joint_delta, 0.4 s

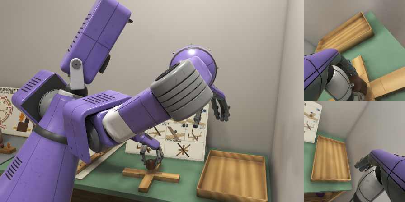R joints 30 118 18 130 99 -63 50, 404 -267 381, 0 0 -100, 100 0 0, 96, tips 15 -12 123, 21 106 124, 4 106 125, -13 107 122. L joints 61 44 -49 117 50 -67 9, 463 88 76, 1 1 -100, -69 72 0, 34, tips 15 -20 124, 21 -68 125, 4 -70 126, -12 -63 122. Torso joints 442. Base. Camera -340 -862 699, 62 74 -26, 76 -65 0

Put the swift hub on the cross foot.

L479496491479481530488484t502479495i499512497m501509497 B500500500
